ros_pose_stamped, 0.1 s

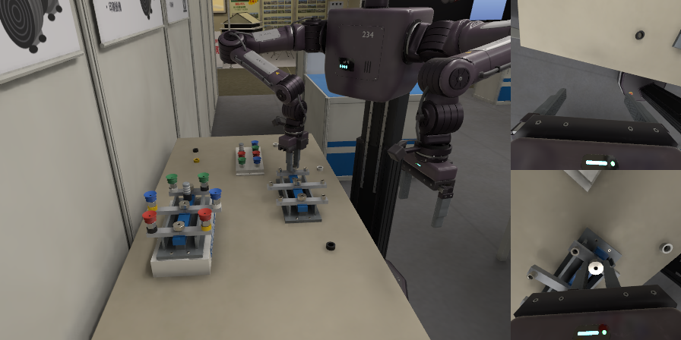R 292 -114 79, 0 0 -100, -100 -5 0, 26. L 436 383 191, 0 0 -100, -52 -86 0, 110. Base. Camera 1149 624 609, -61 -66 -44, -73 68 -2
right_pose: {position: {x: 0.2922, y: -0.1143, z: 0.0789}, orientation: {x: -0.724, y: 0.690, z: 0.000, w: 0.001}}
right_gripper: {position: 0.0263}
left_pose: {position: {x: 0.4357, y: 0.3829, z: 0.1906}, orientation: {x: 0.963, y: -0.269, z: 0.000, w: 0.000}}
left_gripper: {position: 0.1100}
base: {forward: 0.0000, left: 0.0000, turn_left: 0.000}

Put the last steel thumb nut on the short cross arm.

right_pose: {position: {x: 0.2922, y: -0.1150, z: 0.0776}, orientation: {x: -0.543, y: 0.840, z: 0.000, w: 0.001}}
right_gripper: {position: 0.0015}
left_pose: {position: {x: 0.4359, y: 0.3829, z: 0.1902}, orientation: {x: 0.963, y: -0.269, z: 0.000, w: 0.000}}
base: {forward: 0.0000, left: 0.0001, turn_left: 0.000}
